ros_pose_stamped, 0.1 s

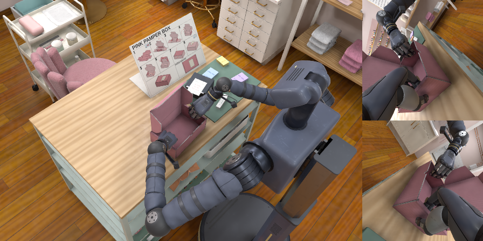R 494 -40 892, 35 12 -93, -10 99 9, 4, tips 15 32 124, 19 51 125, 4 51 125, -13 53 122, -28 53 110. L 472 185 892, 36 -5 -93, -9 99 -9, 5, tips 14 -38 124, 18 -56 126, 4 -59 122, -13 -58 119, -28 -59 109. Base. Camera -128 748 2233, 40 -43 -81, -71 -71 3
right_pose: {position: {x: 0.4943, y: -0.0395, z: 0.8925}, orientation: {x: -0.042, y: 0.982, z: 0.052, w: 0.178}}
right_gripper: {position: 0.0041}
right_thumb: {thumb_x: 0.0147, thumb_y: 0.0317, thumb_z: 0.1235}
right_index: {index_x: 0.0195, index_y: 0.0506, index_z: 0.1249}
right_middle: {middle_x: 0.0038, middle_y: 0.0511, middle_z: 0.1245}
right_ring: {ring_x: -0.0131, ring_y: 0.0529, ring_z: 0.1215}
right_little: {little_x: -0.0282, little_y: 0.0532, little_z: 0.1100}
left_pose: {position: {x: 0.4719, y: 0.1852, z: 0.8923}, orientation: {x: -0.051, y: 0.982, z: -0.034, w: 0.180}}
left_gripper: {position: 0.0046}
left_thumb: {thumb_x: 0.0140, thumb_y: -0.0378, thumb_z: 0.1239}
left_index: {index_x: 0.0181, index_y: -0.0562, index_z: 0.1260}
left_middle: {middle_x: 0.0042, middle_y: -0.0586, middle_z: 0.1225}
left_ring: {ring_x: -0.0125, ring_y: -0.0581, ring_z: 0.1193}
left_little: {little_x: -0.0282, little_y: -0.0593, little_z: 0.1092}
base: {forward: 0.0000, left: 0.0000, turn_left: 0.000}

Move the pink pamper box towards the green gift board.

right_pose: {position: {x: 0.4958, y: -0.0396, z: 0.8914}, orientation: {x: -0.042, y: 0.982, z: 0.052, w: 0.178}}
right_gripper: {position: 0.0000}
right_thumb: {thumb_x: 0.0186, thumb_y: 0.0520, thumb_z: 0.1164}
right_index: {index_x: 0.0195, index_y: 0.0392, index_z: 0.1198}
right_middle: {middle_x: 0.0048, middle_y: 0.0435, middle_z: 0.1211}
right_ring: {ring_x: -0.0127, ring_y: 0.0521, ring_z: 0.1215}
right_little: {little_x: -0.0282, little_y: 0.0507, little_z: 0.1089}
left_pose: {position: {x: 0.4744, y: 0.1859, z: 0.8914}, orientation: {x: -0.051, y: 0.982, z: -0.035, w: 0.181}}
left_gripper: {position: 0.0000}
left_thumb: {thumb_x: 0.0183, thumb_y: -0.0557, thumb_z: 0.1178}
left_index: {index_x: 0.0196, index_y: -0.0402, index_z: 0.1200}
left_middle: {middle_x: 0.0044, middle_y: -0.0566, middle_z: 0.1216}
left_ring: {ring_x: -0.0116, ring_y: -0.0551, ring_z: 0.1183}
left_little: {little_x: -0.0272, little_y: -0.0582, little_z: 0.1089}
